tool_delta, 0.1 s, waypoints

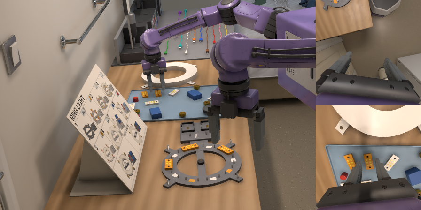R -101 834 2009, 0 100 0, 100 0 9, 40. L 113 587 1054, 0 100 0, 88 0 -48, 94. Base. Camera 868, -5 41 91, 99 12 0

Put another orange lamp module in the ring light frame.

R499501517501500500500 L499500500500500501500 B500500500
